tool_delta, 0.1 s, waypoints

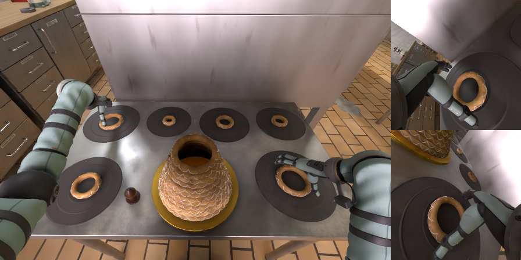R 313 498 262, -1 100 2, -60 -3 80, 81, tips 13 -30 90, 18 109 91, 3 109 92. L -360 468 533, 0 100 2, 18 2 -98, 81, tips 13 26 94, 18 -104 95, 3 -105 96. Base. Head 0 33. Camera 517, 0 72 69, 100 0 0

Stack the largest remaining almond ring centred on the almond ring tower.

R500500500500500499500t500500500i500500500m500500499 L497497527501500499500t500500501i500500500m500500500 B501500500 E503501
